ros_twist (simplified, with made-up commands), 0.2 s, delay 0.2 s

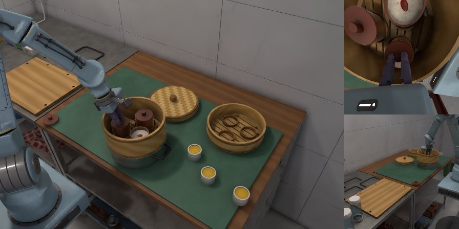R 400 -74 154, 11 -29 -95, -95 -31 -2, 14. Camera -89 -676 865, 59 44 -68, 58 -81 -3

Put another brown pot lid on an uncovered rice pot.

twist: {linear: {x: 0.000, y: 0.000, z: 0.000}, angular: {x: 0.00, y: 0.00, z: 0.00}}
gripper: {position: 0.025}
